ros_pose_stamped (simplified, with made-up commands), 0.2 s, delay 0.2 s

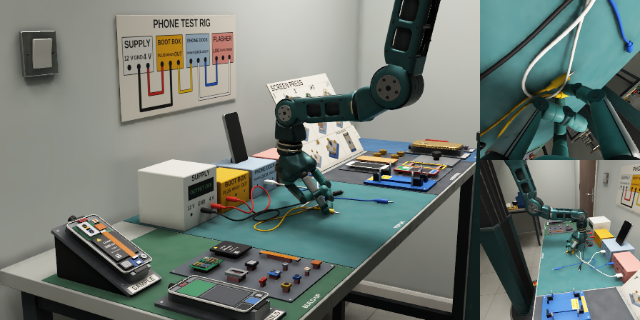R 312 -19 11, -57 -13 -81, -79 -18 59, 22, tips 0 30 106, 12 7 152, -12 7 152. Base. Camera -381 1265 454, 57 -79 -22, -81 -59 -1
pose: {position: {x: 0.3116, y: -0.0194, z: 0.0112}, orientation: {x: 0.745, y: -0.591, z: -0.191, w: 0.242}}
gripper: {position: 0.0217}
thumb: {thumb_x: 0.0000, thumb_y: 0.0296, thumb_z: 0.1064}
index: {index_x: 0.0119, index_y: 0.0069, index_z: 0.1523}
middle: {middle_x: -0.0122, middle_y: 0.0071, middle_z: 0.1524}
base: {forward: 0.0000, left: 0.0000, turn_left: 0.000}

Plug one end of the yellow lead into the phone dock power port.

pose: {position: {x: 0.3118, y: -0.0194, z: 0.0103}, orientation: {x: 0.745, y: -0.591, z: -0.191, w: 0.242}}
gripper: {position: 0.0054}
thumb: {thumb_x: 0.0000, thumb_y: 0.0293, thumb_z: 0.1056}
index: {index_x: -0.0046, index_y: -0.0026, index_z: 0.1453}
middle: {middle_x: 0.0043, middle_y: -0.0024, middle_z: 0.1454}
